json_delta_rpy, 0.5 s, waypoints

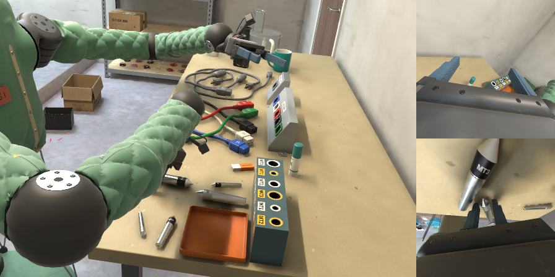R 539 -32 17, -32 -24 -92, 59 -81 0, 28. L 776 257 279, 79 -61 -7, -58 -77 25, 110. Camera 804 -844 593, -14 88 -46, 98 20 7

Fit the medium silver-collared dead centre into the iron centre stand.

{"right": {"position": {"x": 0.0, "y": 0.0, "z": 8.0}, "rotation": {"roll": 0.0, "pitch": -0.1, "yaw": 0.0}, "grip": 0.00}, "left": {"position": {"x": 0.0, "y": 0.2, "z": 0.1}, "rotation": {"roll": 0.1, "pitch": 0.0, "yaw": 0.0}}}
